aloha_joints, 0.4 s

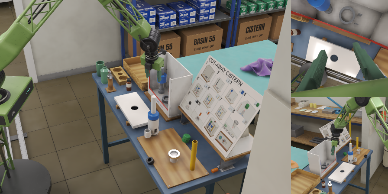R joints -8 39 101 20 37 -69, 865 167 983, 6 21 -97, 88 -47 -5, 59. Torso joints 648. Base. Camera 961 -1389 1908, -7 83 -56, 100 9 0
[-0.145, 0.673, 1.766, 0.347, 0.640, -1.209, 0.57, 0.648, 0.000, 0.000, 0.000]

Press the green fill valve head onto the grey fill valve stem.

[-0.031, 0.709, 1.677, 0.210, 0.731, -1.012, 0.57, 0.648, 0.000, 0.000, 0.000]
